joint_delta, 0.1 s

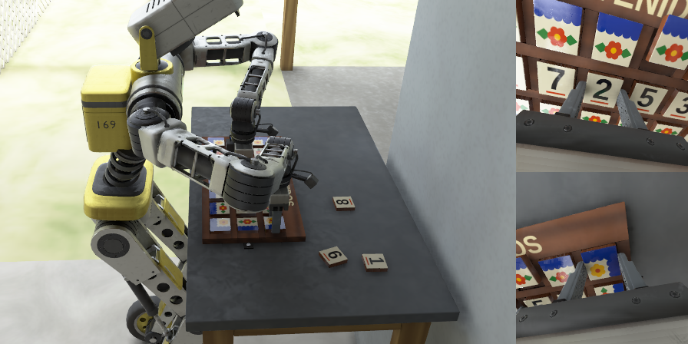R joints 96 53 -112 127 82 -74 75, 338 -187 853, 0 0 -100, 0 -100 0, 50. L joints 90 17 -105 125 81 -78 108, 268 20 854, 0 0 -100, -1 -100 0, 50. Torso joints 378. Base. Camera 165 -1304 1740, 9 83 -55, 100 -9 4

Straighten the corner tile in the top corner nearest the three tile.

R496499498498496503500510 L498499494497495505500510 B500500500
